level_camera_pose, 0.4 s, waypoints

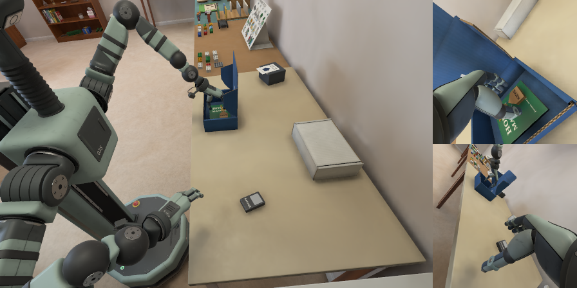R -136 540 270, 18 94 30, 50 -35 79, 81, tips 13 -11 103, 18 89 104, 3 89 105, -10 90 102. L -51 592 804, 1 100 0, -100 1 -1, 51, tips 13 -8 105, 18 -72 106, 3 -72 105, -11 -73 102. Base. Camera 1462, -7 72 69, 100 9 0
R466635318518594530550465579081t500500500i500500500m500500500r500500500 L487648451501600500400501499051t500500500i500500500m500500500r500500500 B500500500

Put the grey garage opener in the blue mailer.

Rr500499500 L473643436501600500402501520053t500501500i500499500m500499500
